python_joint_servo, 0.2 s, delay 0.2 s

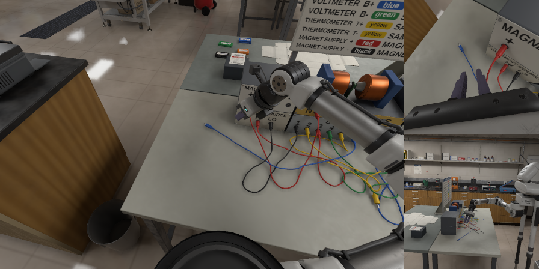R joints 71 94 -83 117 96 -65 -1, 740 -14 150, 34 36 -87, 74 -68 1, 22. Torso joints 606. Base. Head 12 49. Camera 246 16 595, 65 14 -75, 21 -98 0
arm.servo_j([1.239, 1.633, -1.453, 2.036, 1.682, -1.130, -0.025])
arm.gripper.move(0.022)
torso.move(0.606)
base.move(0.000, 0.000, 0.000)
head.move(0.209, 0.849)

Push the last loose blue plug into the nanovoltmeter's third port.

arm.servo_j([1.012, 1.559, -1.556, 1.893, 1.634, -1.075, -0.153])
torso.move(0.605)
head.move(0.211, 0.847)
